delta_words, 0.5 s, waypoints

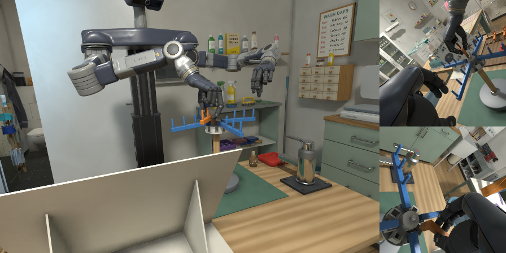R 62 132 700, 0 99 -13, 91 -5 -42, 7, tips 14 36 124, 23 58 125, 6 57 125, -10 43 56, -22 41 51. L 268 81 880, -18 94 -30, 47 35 81, 40, tips 15 -19 125, 24 -74 125, 6 -74 125, -10 -40 66, -21 -39 59. Base. Camera 402, -1 23 97, 100 5 0

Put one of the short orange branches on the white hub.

R down 6 away 2 tipnear 1 ccw 2 tipleft 1 close 7t501518493i499492497m500490496r500500500l501500500 L left 1 close 1t501500500i500500500m499500501r500500499l500500500 B500500500
